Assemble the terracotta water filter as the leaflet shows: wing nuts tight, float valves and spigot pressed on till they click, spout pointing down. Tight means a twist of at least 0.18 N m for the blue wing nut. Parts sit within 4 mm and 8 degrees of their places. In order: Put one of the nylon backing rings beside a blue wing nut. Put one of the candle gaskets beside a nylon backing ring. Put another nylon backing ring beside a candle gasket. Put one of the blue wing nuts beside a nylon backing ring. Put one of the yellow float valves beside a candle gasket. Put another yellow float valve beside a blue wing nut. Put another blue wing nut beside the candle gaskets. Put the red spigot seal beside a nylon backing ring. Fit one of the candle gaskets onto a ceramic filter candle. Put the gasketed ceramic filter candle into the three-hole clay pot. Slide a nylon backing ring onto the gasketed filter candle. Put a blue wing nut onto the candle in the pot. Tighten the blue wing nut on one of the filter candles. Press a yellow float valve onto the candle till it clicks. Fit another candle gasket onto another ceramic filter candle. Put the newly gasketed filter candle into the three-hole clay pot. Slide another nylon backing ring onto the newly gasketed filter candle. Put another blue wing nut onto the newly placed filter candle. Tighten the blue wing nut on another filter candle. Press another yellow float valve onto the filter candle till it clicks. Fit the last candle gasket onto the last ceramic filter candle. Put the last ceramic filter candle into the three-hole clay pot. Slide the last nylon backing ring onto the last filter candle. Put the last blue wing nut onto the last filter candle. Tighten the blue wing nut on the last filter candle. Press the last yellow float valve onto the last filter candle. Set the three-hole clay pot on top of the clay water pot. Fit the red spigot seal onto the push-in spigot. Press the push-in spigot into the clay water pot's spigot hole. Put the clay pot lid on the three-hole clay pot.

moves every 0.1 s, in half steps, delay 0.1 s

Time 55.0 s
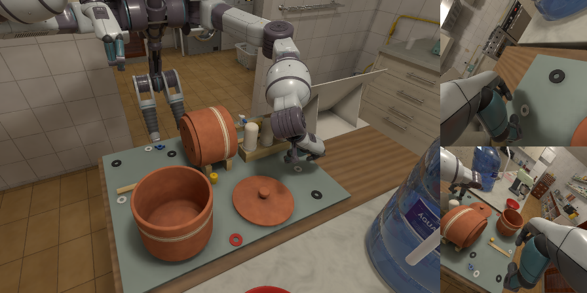C540 R421572431497600502545503411029t524524633i525592635m509554593e300550450 L575651413494594534402500482023t524472633i525412635m508445593e557571501

R417466461
R430472469496502498500
R449480476
R473490487
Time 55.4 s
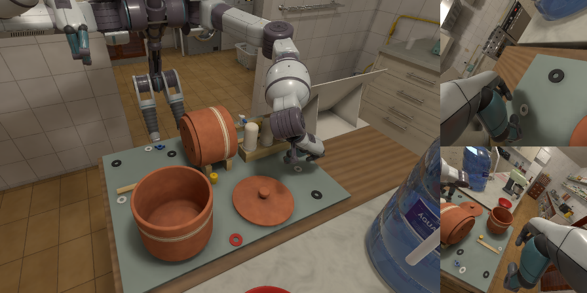C540 R404565423500600501543501410029t524524633i525592635m509554593e286552463 L575652413494594534402500482023t524472633i525412635m508445593e557571502

hold
hold
hold
hold
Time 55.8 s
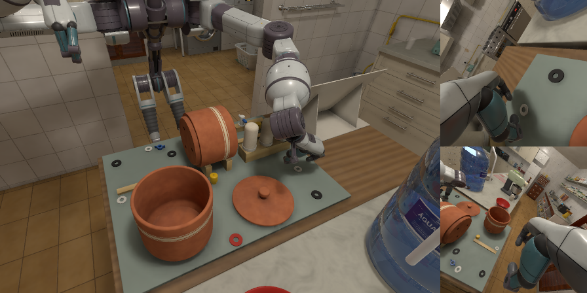C540 R401564421500600500543500410029t524524633i525592635m509554593e284553466 L575652413494594534402500482023t524472633i525412635m508445593e557571502

L500502500
L499508497
L499512497
L499512497
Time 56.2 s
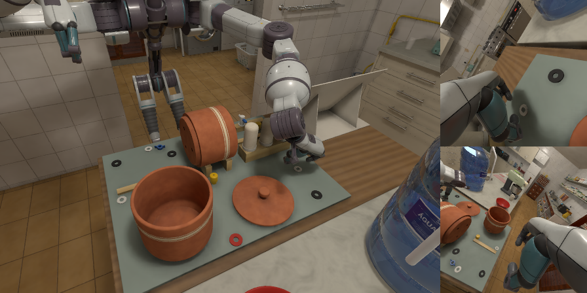C540 R401564421500600500543500410029t524524633i525592635m509554593e284553466 L575652413494594534402500482023t524472633i525412635m508445593e557572501

L500510496
L500512496
L499512497
L499512497
